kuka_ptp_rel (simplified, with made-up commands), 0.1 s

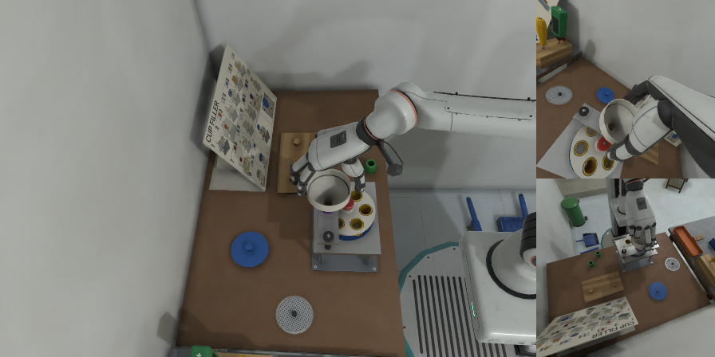R joints 19 -8 109 4 53 -42, 574 -99 283, 0 2 -100, 100 1 0, 122, tips 21 -5 177, 34 138 179, 9 138 178, -14 58 85, -31 57 77. Torso joints 376. Base. Camera 596 445 1173, 13 -53 -84, -99 -8 -10

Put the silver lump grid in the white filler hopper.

PTP_REL {A1 0.02, A2 -0.14, A3 -0.64, A4 -0.47, A5 0.88, A6 0.04}
GRIP(114.3)
SET_thumb({thumb_x -0.1, thumb_y 6.3, thumb_z 0.0})
SET_index({index_x 0.0, index_y -3.2, index_z -1.0})
SET_middle({middle_x 0.1, middle_y -6.3, middle_z 0.0})
SET_ring({ring_x 0.0, ring_y 0.4, ring_z 2.8})
SET_little({little_x 0.2, little_y 0.4, little_z 2.9})
